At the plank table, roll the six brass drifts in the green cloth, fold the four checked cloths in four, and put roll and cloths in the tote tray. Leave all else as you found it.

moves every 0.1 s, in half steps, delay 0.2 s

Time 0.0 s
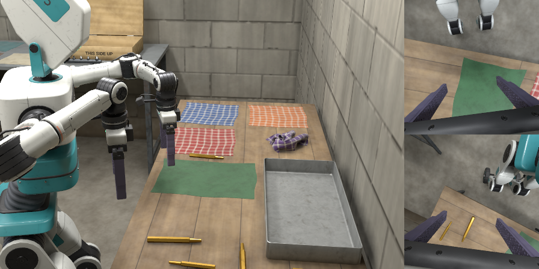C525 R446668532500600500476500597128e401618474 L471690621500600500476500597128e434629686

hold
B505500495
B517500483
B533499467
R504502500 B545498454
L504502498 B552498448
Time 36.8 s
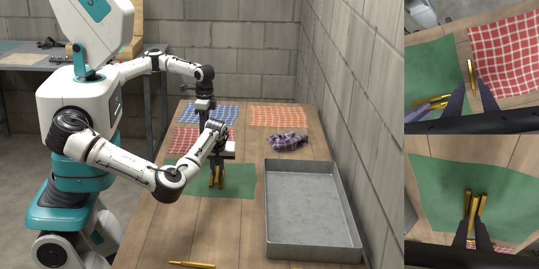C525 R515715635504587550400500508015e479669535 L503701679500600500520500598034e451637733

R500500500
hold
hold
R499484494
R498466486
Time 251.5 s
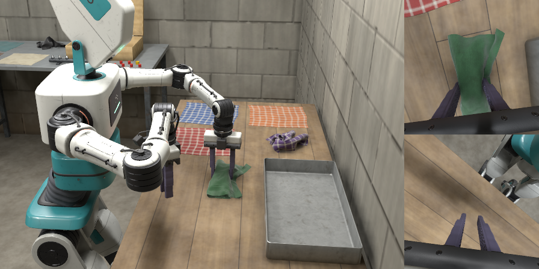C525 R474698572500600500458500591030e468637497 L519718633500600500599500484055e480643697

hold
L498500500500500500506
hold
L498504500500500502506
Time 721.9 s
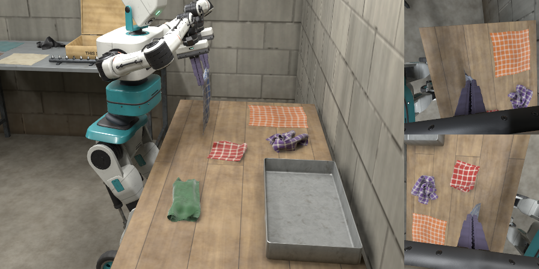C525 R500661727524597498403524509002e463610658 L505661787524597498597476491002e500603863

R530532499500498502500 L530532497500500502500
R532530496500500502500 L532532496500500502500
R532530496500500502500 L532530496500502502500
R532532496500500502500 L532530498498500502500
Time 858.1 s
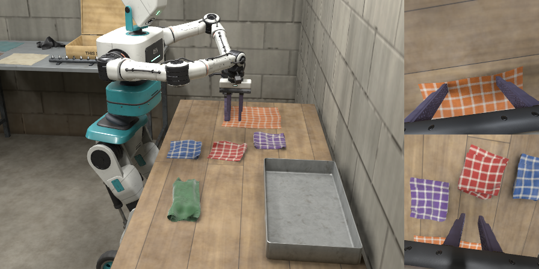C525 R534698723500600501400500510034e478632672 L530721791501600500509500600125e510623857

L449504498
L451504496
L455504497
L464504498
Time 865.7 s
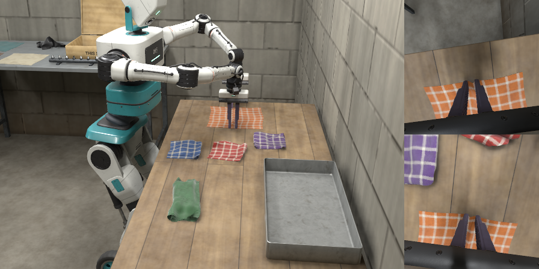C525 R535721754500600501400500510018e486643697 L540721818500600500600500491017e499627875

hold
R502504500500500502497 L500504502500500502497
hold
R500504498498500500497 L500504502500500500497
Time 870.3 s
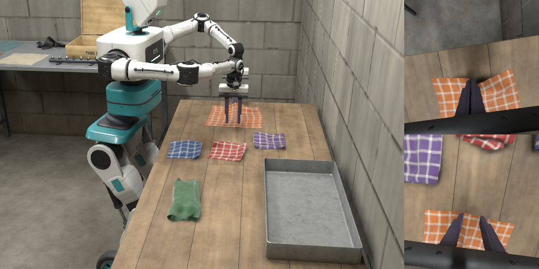C525 R535715755500600500400500509042e486640698 L540714818500600500600500490001e497625877

hold
hold
hold
R498510502500500500503
R498520502
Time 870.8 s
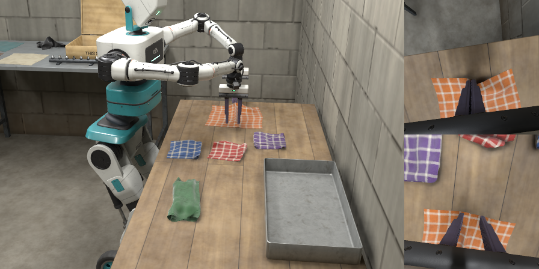C525 R535715756500600500400500509042e486640699 L540714818500600500600500490001e497625877

R500522502
R500520502
R498516502
R500510502
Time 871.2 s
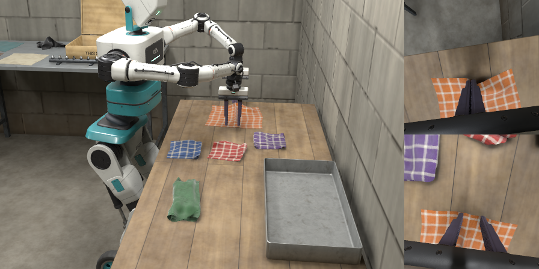C525 R534718756500600500400500509044e486642699 L540714818500600500600500490001e497625877

R500504500500500500497
R500504500500500500496
R500504500500500500509
hold
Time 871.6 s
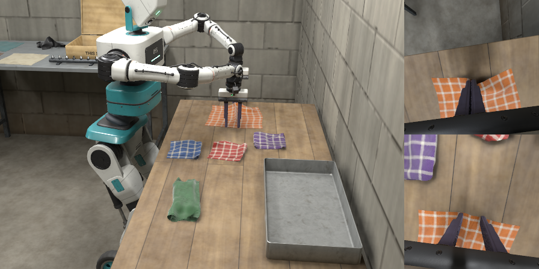C525 R534721757500600500400500509045e486643700 L540714818500600500600500490001e497625877

hold
hold
hold
hold
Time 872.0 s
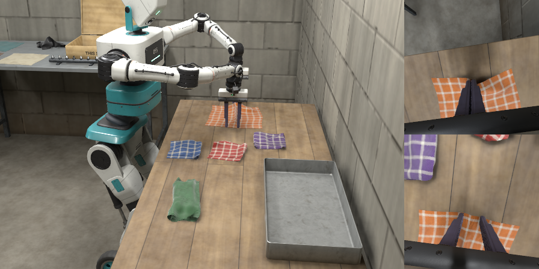C525 R534721757500600500400500509044e486643700 L540714818500600500600500490001e497625877

R500504500500500500497
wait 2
R500504500500500500497
hold
R500504500500500500497
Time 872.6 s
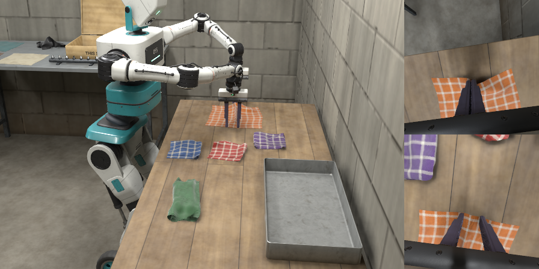C525 R534721757500600500400500509038e486643700 L540714818500600500600500490001e497625877

hold
R500504498500500500497
hold
R500504498500500500497
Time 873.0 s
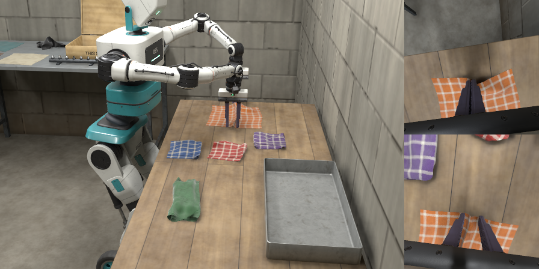C525 R534721757500600500400500509035e486643700 L540714818500600500600500490001e497625877

hold
R500504500500500502497
hold
R500504498500500500497
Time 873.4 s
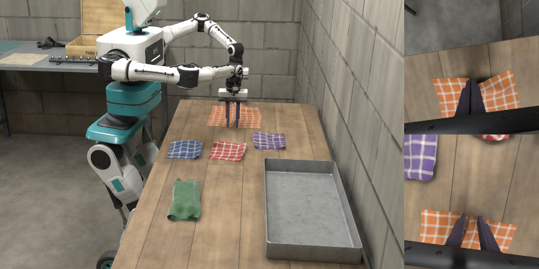C525 R534721757500600500400500509027e486643699 L540714818500600500600500490001e497625877

hold
R500504498500500500497
hold
R500504500498500500497
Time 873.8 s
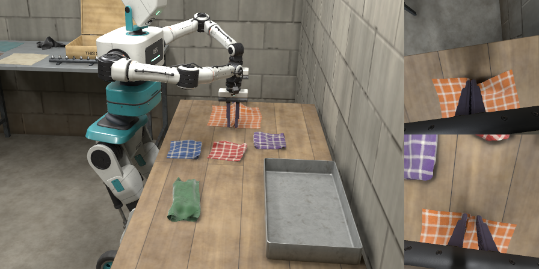C525 R534721757500600501400500509021e486643700 L540714818500600500600500490001e497625877

hold
R500504498500502500497
hold
R500504498500500502497
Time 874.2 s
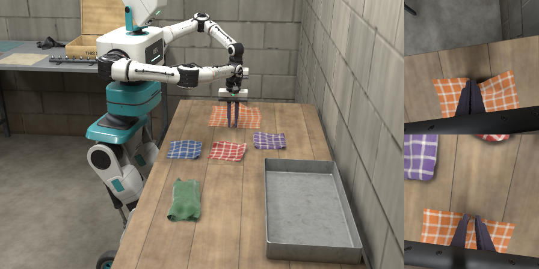C525 R534721757500600500400500509015e486643700 L540714818500600500600500490001e497625877

hold
R500504500500500500497
hold
R500504498500500500497
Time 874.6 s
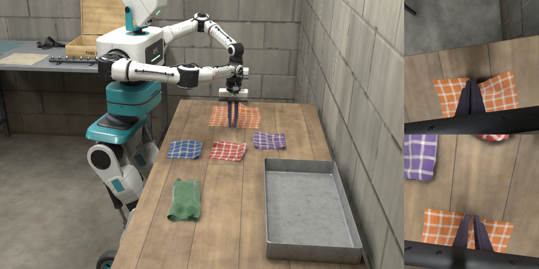C525 R534721757500600500400500509013e486643700 L540714818500600500600500490001e497625877

hold
R500504498
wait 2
R500504498500500500496
hold
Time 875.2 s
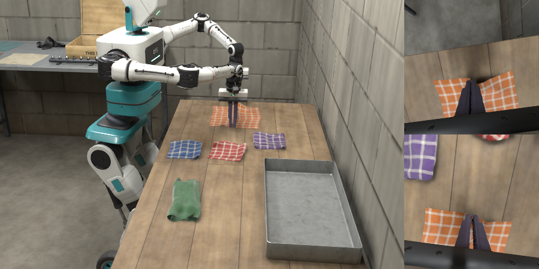C525 R534720757500600500400500509007e486643700 L540714818500600500600500490001e497625877

hold
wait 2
R500502498498500500508
Re500492502
hold
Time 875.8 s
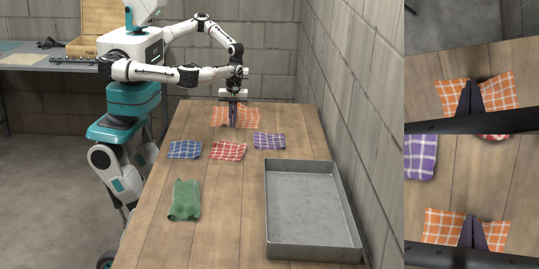C525 R534721757500600501400500509003e486643700 L540714818500600500600500490001e497625877

hold
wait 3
R500502498500502500490
hold
hold
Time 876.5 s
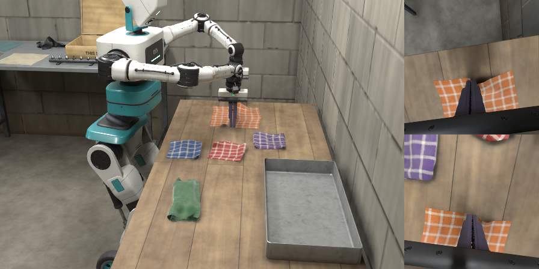C525 R534720757500600500400500509003e486642700 L540714818500600500600500490001e497625877

R500500500
hold
hold
hold
hold
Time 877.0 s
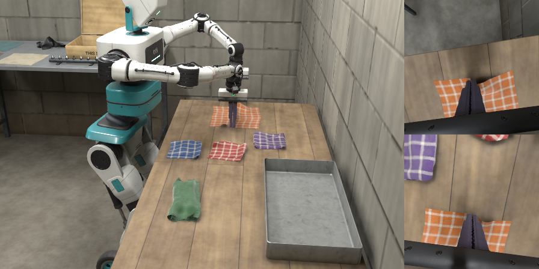C525 R534720757500600500400500510002e486642700 L540714818500600500600500490001e497625877

R500490498 L500494500
R500476498 L500486500
R498462498 L498478500
R498452498 L498472500e496486500
R498448496 L496468498
